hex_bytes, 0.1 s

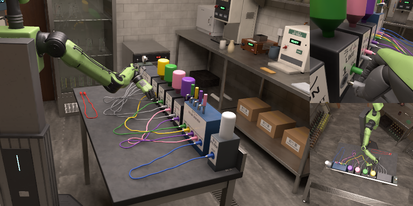R 21 766 1701, 45 89 10, 44 -12 -89, 3, tips 15 34 124, 16 60 126, 6 45 62, -10 43 56. Base. Camera 845, 2 42 91, 100 -4 0

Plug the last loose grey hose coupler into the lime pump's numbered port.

8127FC81181E7FD812FFF80E81F7F58067DF7F6800800800800800800800800800
